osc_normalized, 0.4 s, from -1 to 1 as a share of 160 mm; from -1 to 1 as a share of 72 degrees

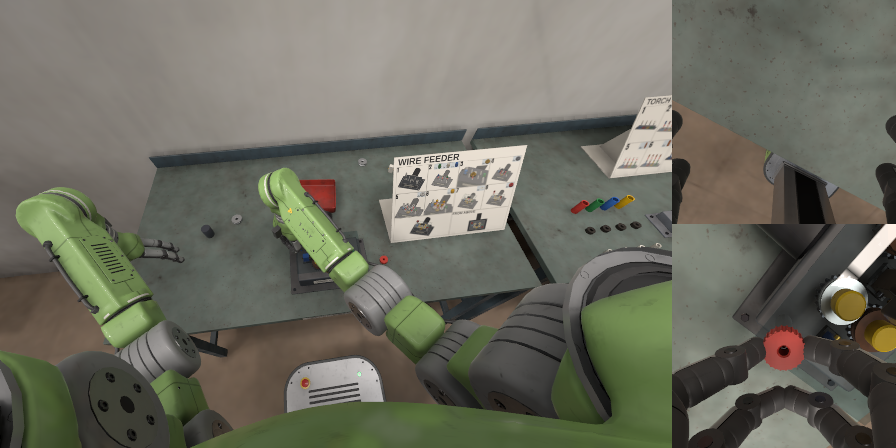R 486 59 126, -1 0 -100, -76 -64 0, 19, tips 19 -17 145, 18 18 146, -18 4 145, -18 -5 145. L 419 423 203, 0 0 -100, 49 -87 0, 126, tips 18 74 147, 18 -74 147, -18 -74 147, -18 74 147. Base. Head -8 58. Camera 101 -9 830, 52 -7 -85, -14 -99 0

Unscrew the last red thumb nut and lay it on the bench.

[-0.029, -0.055, -0.004, 0.000, -0.002, 0.447, 0.93, 0.000, 0.000, 0.000, 0.000, 0.000, 0.000, 0.000, 0.000, 0.000, 0.000, 0.000, 0.000, 0.000, -0.002, 0.001, 0.000, 0.000, 0.000, -1.00, 0.000, 0.000, 0.000, 0.000, 0.000, 0.000, 0.000, 0.000, 0.000, 0.000, 0.000, 0.000, 0.000, 0.000, 0.000, 0.000, 0.000]
